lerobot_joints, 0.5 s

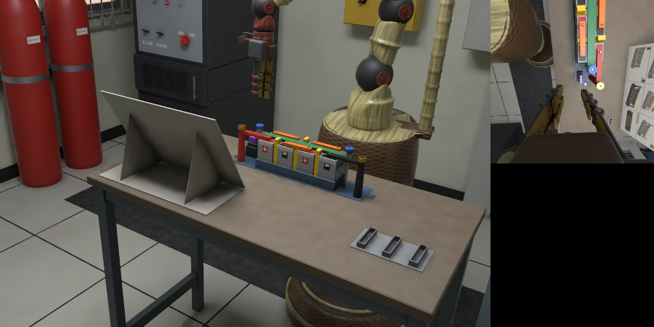R joints 45 -13 27 109 0 56 -129, 345 -298 218, 1 -2 -100, 99 -11 1, 39. Torso joints 186. Base. Camera 1799 413 713, -80 -42 -42, -47 88 2
{"j1.pos": 44.7, "j2.pos": -13.3, "j3.pos": 26.7, "j4.pos": 108.6, "j5.pos": 0.2, "j6.pos": 56.4, "j7.pos": -128.6, "grip.pos": 30, "t1.pos": 186.0, "forward.pos": 0.0, "left.pos": 0.0, "turn_left.pos": 0.0}

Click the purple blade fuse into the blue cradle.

{"j1.pos": 47.1, "j2.pos": -16.2, "j3.pos": 24.0, "j4.pos": 108.8, "j5.pos": 0.0, "j6.pos": 62.6, "j7.pos": -130.8, "grip.pos": 80, "t1.pos": 185.9, "forward.pos": 0.0, "left.pos": 0.1, "turn_left.pos": 0.0}
